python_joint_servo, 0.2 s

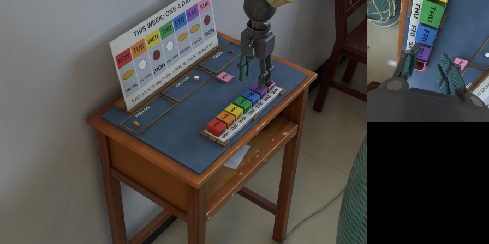R joints 155 18 19 119 -33 -47 -58, 622 -173 871, -1 0 -100, 100 6 -1, 49. Torso joints 424. Camera -178 977 1929, 51 -55 -66, -74 -68 -1
arm.servo_j([2.711, 0.311, 0.332, 2.080, -0.580, -0.819, -1.017])
arm.gripper.move(0.049)
torso.move(0.424)

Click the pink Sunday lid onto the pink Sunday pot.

arm.servo_j([2.652, 0.305, 0.345, 1.976, -0.572, -0.861, -1.050])
